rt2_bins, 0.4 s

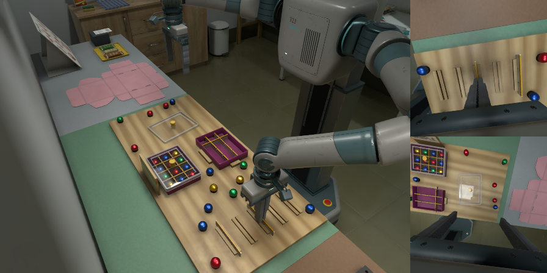R 500 -295 267, 0 0 -100, 0 -100 0, 128. L 571 336 39, 0 0 -100, 100 0 0, 2. Base. Camera 965 698 791, -39 -66 -64, -85 53 -3

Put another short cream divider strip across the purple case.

0 128 128 128 128 128 128 0 128 127 144 128 127 126 255 128 128 128
